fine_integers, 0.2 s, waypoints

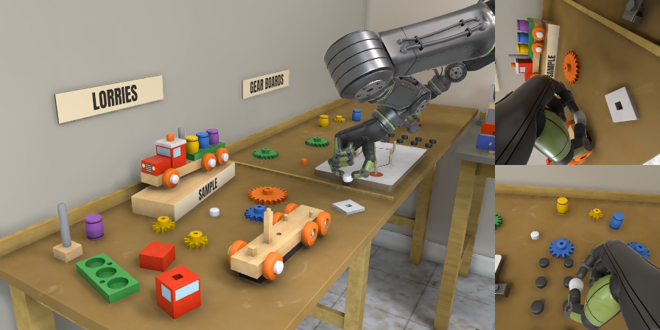R 542 -275 864, 1 50 -87, 100 -6 -3, 8, tips 18 30 107, 18 62 108, 7 44 67, -10 41 60, -22 41 54. L 285 352 878, -22 56 -80, -97 -21 12, 7, tips 18 -31 106, 18 -62 108, 6 -44 64, -10 -41 57, -22 -41 52. Base. Camera -297 1123 1244, 72 -61 -34, -64 -77 1
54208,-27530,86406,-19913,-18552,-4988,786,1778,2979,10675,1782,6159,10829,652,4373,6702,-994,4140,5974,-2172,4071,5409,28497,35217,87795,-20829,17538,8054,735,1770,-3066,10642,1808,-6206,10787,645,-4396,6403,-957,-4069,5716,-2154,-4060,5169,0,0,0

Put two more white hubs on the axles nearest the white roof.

53611,-26231,87572,-20536,-18178,-4516,439,1762,3174,10542,1912,5769,10686,650,4374,6693,-1003,4158,5962,-2138,4070,5395,29026,33366,89151,-21854,17726,7871,0,1793,-3256,10433,1906,-5732,10601,645,-4495,6286,-1058,-4168,5636,-2124,-4069,5134,-3,10,1
